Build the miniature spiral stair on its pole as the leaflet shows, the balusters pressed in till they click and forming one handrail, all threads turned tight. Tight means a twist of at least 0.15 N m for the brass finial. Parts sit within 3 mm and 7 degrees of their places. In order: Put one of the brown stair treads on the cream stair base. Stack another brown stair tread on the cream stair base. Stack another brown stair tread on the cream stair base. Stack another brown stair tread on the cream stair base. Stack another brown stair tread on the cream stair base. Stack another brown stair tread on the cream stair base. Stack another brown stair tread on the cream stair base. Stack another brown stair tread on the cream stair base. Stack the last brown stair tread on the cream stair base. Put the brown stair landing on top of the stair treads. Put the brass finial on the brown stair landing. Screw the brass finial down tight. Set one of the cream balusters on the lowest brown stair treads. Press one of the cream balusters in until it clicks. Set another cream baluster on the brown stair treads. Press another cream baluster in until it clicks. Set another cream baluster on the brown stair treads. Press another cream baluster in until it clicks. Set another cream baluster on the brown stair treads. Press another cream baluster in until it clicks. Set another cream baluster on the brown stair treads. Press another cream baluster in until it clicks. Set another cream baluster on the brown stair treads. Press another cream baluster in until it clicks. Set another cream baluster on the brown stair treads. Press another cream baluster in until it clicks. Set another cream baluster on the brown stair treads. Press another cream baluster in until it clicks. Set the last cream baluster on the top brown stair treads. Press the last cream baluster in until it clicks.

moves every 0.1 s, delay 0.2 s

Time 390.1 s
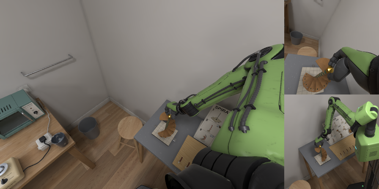C546 R546654355504600497464504593030t512524624i524569625m510569625r489543556e591542321 E471546

Rr500499505
Rt501501500
Rm499499500
Rr500500501
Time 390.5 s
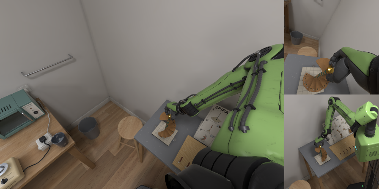C546 R546654355504600497464504593033t514523624i524571625m507571625r490540565e591542321 E471546

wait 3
R500500500500496500500
R500500500500492500500
R500500499500488501500
R501500499501484501500
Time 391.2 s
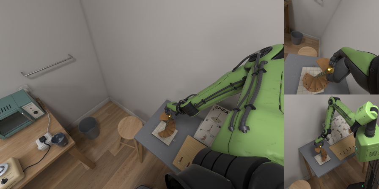C546 R546654355505600497460504592032t515523624i524571625m507570625r490540566e593543320 E471546

R501500500502482501500
R500500499502482500500
R499500500502482500500
R499501500501482501500
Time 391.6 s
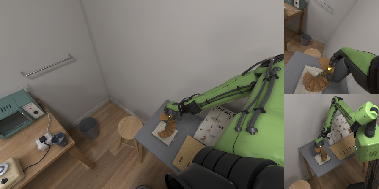C546 R546654355504600500438502578032t515523624i524571625m507570625r490540566e599546315 E471546

R500500501500484501500
R501500500499485500500
R500499500499488500500
R500499500500492500500
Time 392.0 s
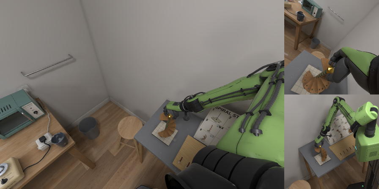C546 R546654355503600502422501563032t515523624i524571625m507570625r490540566e600547314 E471546

hold
hold
hold
hold
